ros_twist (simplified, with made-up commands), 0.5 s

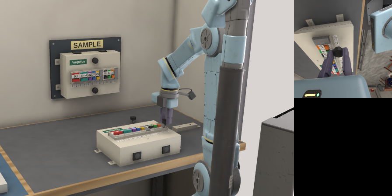R 359 -138 123, 0 0 -100, -98 19 0, 23. Base. Camera -511 980 621, 63 -72 -28, -75 -66 4

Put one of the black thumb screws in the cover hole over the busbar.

twist: {linear: {x: 0.011, y: 0.142, z: -0.025}, angular: {x: -0.01, y: 0.00, z: 0.79}}
gripper: {position: 0.013}
cmd_vel: {linear: {x: 0.000, y: 0.000}, angular: {z: 0.000}}
